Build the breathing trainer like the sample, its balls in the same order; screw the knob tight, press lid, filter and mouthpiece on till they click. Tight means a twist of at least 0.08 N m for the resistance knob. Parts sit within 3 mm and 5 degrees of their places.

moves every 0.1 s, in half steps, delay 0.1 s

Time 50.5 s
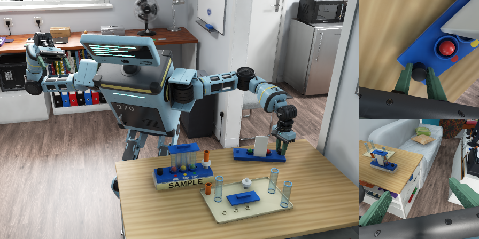C527 R359637652549542424425475438110e303683716 L625735629500600499458501591027e585663692

L502506501501606502500e501512502
L502506501501604502500
L502506499502604499500e500508500
L502506499502598499500
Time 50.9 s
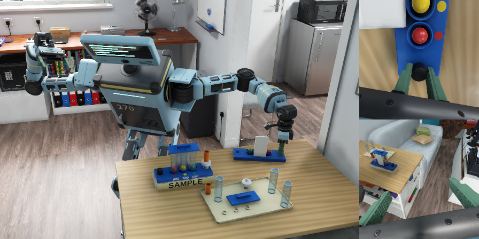C527 R359637652549542424425475438110e304683716 L625735629500600499535501594027e585665693

L502504499500564500500
hold
L502504499500504500500
hold
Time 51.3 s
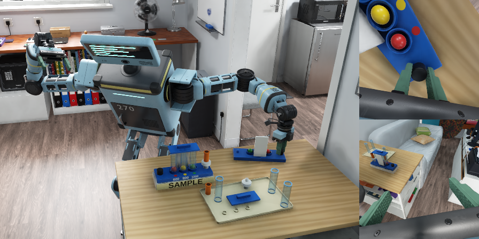C527 R359637652549542424425475438110e303683716 L625735629501600500573500568027e585666693

L502504499500500500510
L502504499500500500508
hold
L500500500
